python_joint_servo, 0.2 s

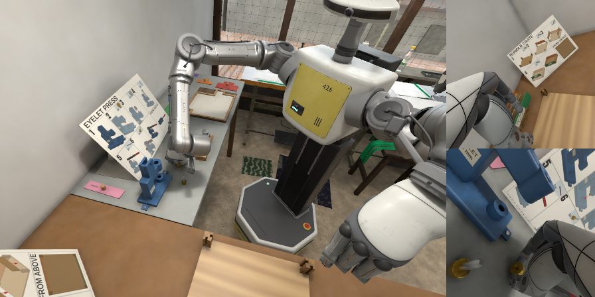R joints 93 36 -113 88 -107 84 -66, 590 -207 19, -24 -24 -94, 70 -71 0, 8, tips 16 33 134, 17 67 135, 7 47 74, -11 44 66. L joints 45 86 -11 127 82 -91 50, 547 392 388, 0 0 -100, -100 0 0, 22, tips 14 -24 134, 16 -78 135, 7 -47 80, -11 -43 72. Torso joints 697. Base. Camera 786 388 712, -42 -59 -69, -85 52 7
right.servo_j([1.622, 0.632, -1.980, 1.541, -1.873, 1.464, -1.152])
right.gripper.move(0.008)
right.move_thumb(0.016, 0.033, 0.134)
right.move_index(0.017, 0.067, 0.135)
right.move_middle(0.007, 0.047, 0.074)
right.move_ring(-0.011, 0.044, 0.066)
left.servo_j([0.787, 1.505, -0.184, 2.223, 1.430, -1.592, 0.881])
left.gripper.move(0.022)
left.move_thumb(0.014, -0.024, 0.134)
left.move_index(0.016, -0.078, 0.135)
left.move_middle(0.007, -0.047, 0.080)
left.move_ring(-0.011, -0.043, 0.072)
torso.move(0.697)
base.move(0.000, 0.000, 0.000)

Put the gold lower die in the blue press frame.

right.servo_j([1.642, 0.647, -1.974, 1.558, -1.861, 1.475, -1.159])
right.gripper.move(0.000)
right.move_thumb(0.017, 0.049, 0.129)
right.move_index(0.019, 0.052, 0.130)
right.move_middle(0.007, 0.047, 0.071)
right.move_ring(-0.011, 0.045, 0.063)
left.servo_j([0.786, 1.506, -0.182, 2.223, 1.431, -1.591, 0.881])
left.move_thumb(0.014, -0.024, 0.135)
left.move_index(0.016, -0.077, 0.135)
